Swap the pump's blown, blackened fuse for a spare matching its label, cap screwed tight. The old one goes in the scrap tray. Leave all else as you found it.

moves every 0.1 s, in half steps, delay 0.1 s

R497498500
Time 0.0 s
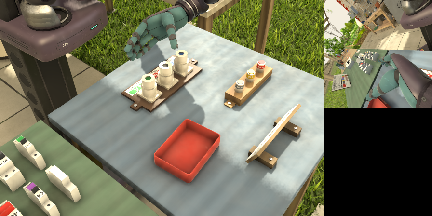C545 R489616418480520404406524524096t515488623i521606624m504606625r487607622l472604602e480629531

hold
Ri501500500r500489501l500498501
Ri502500500m501500500r500458494l502476507
Rm502500500r502436467l506446496
Rm502500500r503447447l507438468
Ri501500500r502475452l504460454
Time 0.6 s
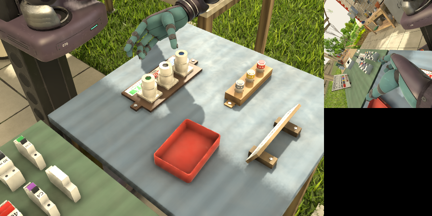C545 R489616419480520404406524524096t515488623i523605624m505606625r488552605l476565606e480629531

hold
Rl501500485
Rr500500498l501500497
R496500499l501500498
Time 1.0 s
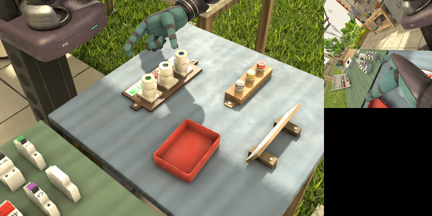C545 R489616418480520404406524524096t515488623i524605624m506606625r490540567l479539563e480629531

Rr500500499e497496500
Rl500500498
Rl500500498e496490502
R497500500
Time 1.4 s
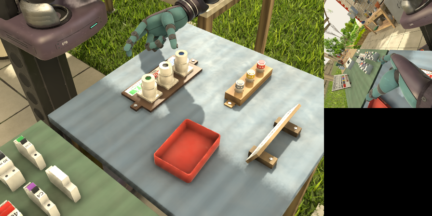C545 R489616418480520404406524524096t515488623i524605624m506606625r490540566l479539561e479628531

hold
hold
hold
R500498506504500496500t500508501i500489501m500492500
R502498513510500492500t500512501i500485501m500488500
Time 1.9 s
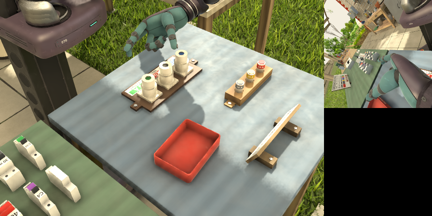C545 R489616418480520404406524524096t515488623i524605624m506606625r490540566l478539560e479628531

R505500524519502488500t500512501i500486500m500488500
R510502533529504483500t500512500i500489500m500488500
R513502542536506478500t500513500i500488500m500488500
R513502545539506478500t500513500i500494500m500488500
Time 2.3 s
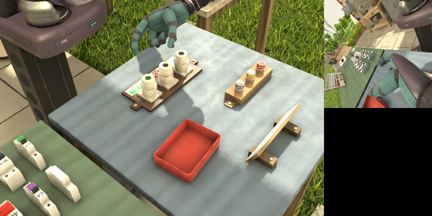C545 R490617422481530407408528528074t515501624i524589625m506593625r490540566l478539560e480621533

R513502545540508477500t500505500i500495500m500495500
R513502545540508477500t500504500i500498500m500495500
R515504543540510477500t500502500i500497500m500498500l501500499
R515504543539510478500t501513499i500493500m500493499r500501498l501500498
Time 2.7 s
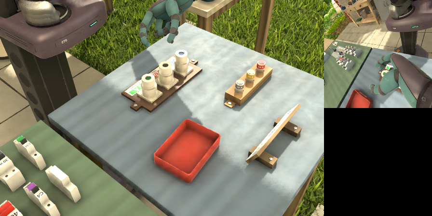C545 R493619431483554417414533539055t515512624i524581625m506583625r490540566l478539560e481607534

R513504545540512480500t500504500i500497500m500497500r500500499l500500499
R513504545540512480500t500499500i500501500m500499500r500500501
R513510542542512481500r500500501l500500501e506448478
R512516538540512483500e505456480
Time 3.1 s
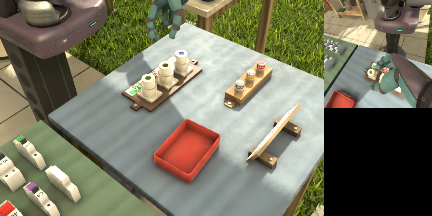C545 R496620439486574434421532552044t515518624i524577625m506578625r490540565l478539559e481595532

R510526533539514484500e503448476
R508534529536512484500e499440477
R505534521528510487500e499454480
R504528514519508491500
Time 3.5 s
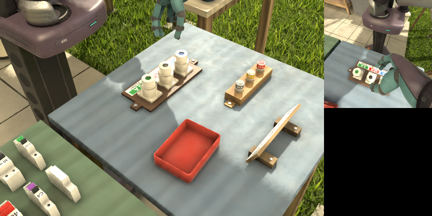C545 R499625446490588454429526565049t515514624i524579625m506579625r490540566l478539560e482585528

hold
R497506503
hold
hold
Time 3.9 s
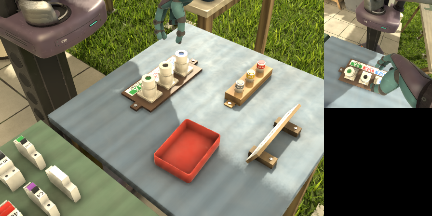C545 R500629448492592462432523570050t515514624i524579625m506579625r490540566l478539560e482582526

hold
hold
hold
R496498499
hold
hold
R496498499
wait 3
R496504496504500498500t500502500i500499500m500499500e501490493
R494510492510502498500e502478483
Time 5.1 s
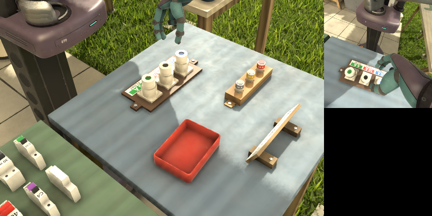C545 R500629448492592462432523570050t515514624i524579625m506579625r490540566l478539560e482582526

R491524483518506495500e507466463
R487534475524510492500i500499500e513466447
R486544471531512490500e517464431
R484546470532512489500e517464421
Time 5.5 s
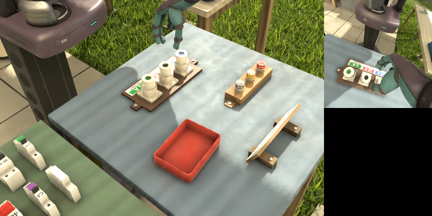C545 R498634446494596472436518575047t515516624i524578625m506578625r490540566l478539560e484576518

R485548472532512491500e517476421
R487548475529512492500e518490427
R491548481524510495500e514492434
R492544488521508495500t500505500i500495500m500495500e507488442
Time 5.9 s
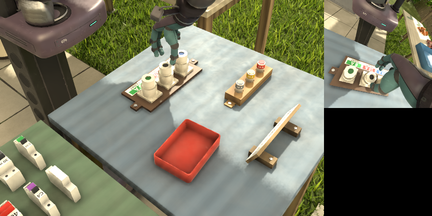C545 R497642442497599489441507581047t515516624i524578625m506578625r490540566l478539560e486573507

R495532493514504496500e504490457
R496522496508504497500i500495500m500495500
R497510497504502498500t500504500i500495500m500495500
Rt500504500i500495500m500495500
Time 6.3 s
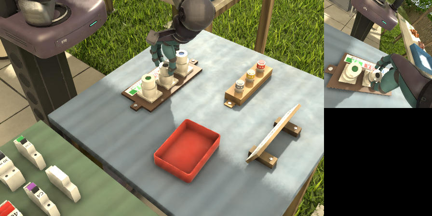C545 R496649441500600499445500583037t515520624i524573625m506573625r490540566l478539560e487572499

Ri500495500m500495500
R497500500t500501500i500495500m500495500
Rt500499500i500495500m500495500
Rt500508499i500496499m500497499
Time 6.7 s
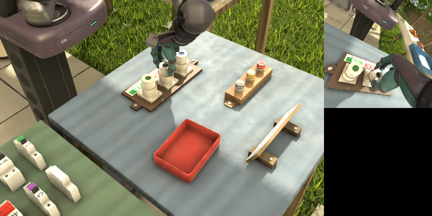C545 R496649441500600500445500584030t515522625i524568626m506567626r490540566l478539560e487572498

Rt502525493i499490497m500490496r500500498l500500498
R499500499500494500500t504540484i498483493m500484492r500500497l501500497
R499498499501484499500t505542481i497480493m499481491
R497498500501468499500t504542481i497479492m499479490r500500497l501501497
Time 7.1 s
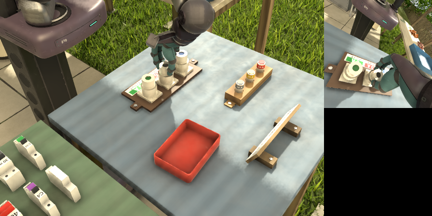C545 R496649441500600500443500582026t516525624i524566625m506566625r490540564l479539558e487572498

R497498500500452500500r500500497
R497498500500434500500l501500498
R497498500500418500500i496479492m500481491r500500497l500500498e491502549
R497498497500402500500
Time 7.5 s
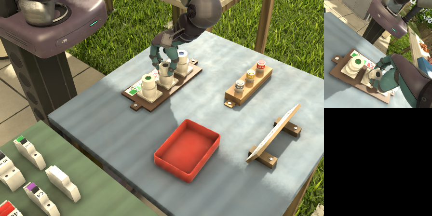C545 R496649441500600501417500556024t523526624i524566625m506564625r490540561l479540555e486571504

R497498497500386500500t495541482r500501497l500500498
R497496497500376500500
R499496499499372501500t494541481r500501498l500501498e451476596
R500498500499370501500
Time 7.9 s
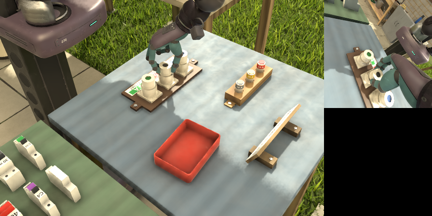C545 R496649440500600501401500489025t518526624i524566625m506566625r490541558l479540552e480568518

R499498501499370501500
R497498503500370500500t501540482r500501499l500501499
R496498502500370500500
R496498502500370500500
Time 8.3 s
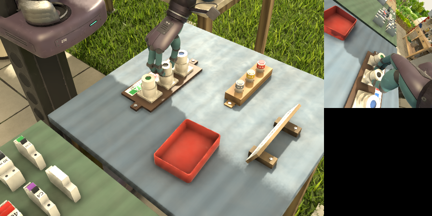C545 R496649440500600501438500421025t515526624i524566625m506567625r490542557l478541551e468559530

R496498502499370499500m499478490r499501499
R496498502499370499500
R496498502500370500500
R494500500500382500500
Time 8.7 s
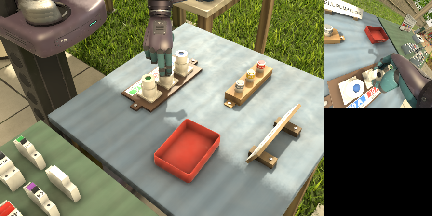C545 R497649440499600500503500400025t515526624i524565625m507567625r490542556l478542551e457546529

R494500500501402499500
R494500500500420497500
R494500500501430499500
R494500500501436499500
